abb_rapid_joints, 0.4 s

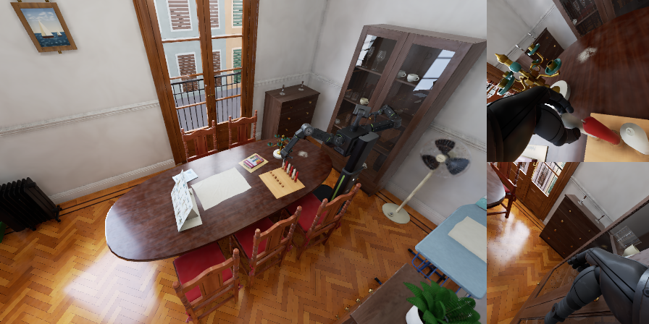R joints 59 134 -67 90 -43 62 133, 215 -644 343, 0 0 -100, 100 0 0, 81, tips 13 -10 103, 18 89 104, 3 90 105, -11 90 102, -24 88 86. L joints 134 46 132 88 -127 -63 -151, 325 541 124, 0 0 -100, -65 76 0, 26, tips 13 -21 104, 20 -59 105, 5 -59 105, -8 -34 56, -18 -33 51. Torso joints 704. Base. Camera -795 1778 1497, 63 -41 -66, -52 -85 3
T_ROB_R: MoveAbsJ [58.5,134.0,-67.3,90.2,-42.8,61.5,133.4], vmax, fine, tool0;
T_ROB_R: g_MoveTo 80.6;
T_ROB_R: Set_thumb [12.5,-10.4,103.3];
T_ROB_R: Set_index [17.7,89.0,104.3];
T_ROB_R: Set_middle [3.3,89.6,105.3];
T_ROB_R: Set_ring [-10.5,89.9,102.2];
T_ROB_R: Set_little [-23.6,87.9,85.7];
T_ROB_L: MoveAbsJ [134.1,45.9,132.2,87.8,-127.1,-63.0,-150.9], vmax, fine, tool0;
T_ROB_L: g_MoveTo 26.0;
T_ROB_L: Set_thumb [12.7,-20.6,104.3];
T_ROB_L: Set_index [19.8,-59.4,105.1];
T_ROB_L: Set_middle [5.3,-58.9,104.9];
T_ROB_L: Set_ring [-8.0,-33.7,55.9];
T_ROB_L: Set_little [-17.9,-32.5,50.6];
Set_torso [703.9];
Set_base [0.0,0.0,0.0];

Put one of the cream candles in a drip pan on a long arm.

T_ROB_L: g_MoveTo 15.5;
T_ROB_L: Set_thumb [12.8,-25.6,104.3];
T_ROB_L: Set_index [19.8,-53.2,105.1];
T_ROB_L: Set_middle [5.3,-52.6,104.9];
T_ROB_L: Set_ring [-8.1,-33.5,56.2];
T_ROB_L: Set_little [-17.6,-32.6,50.8];
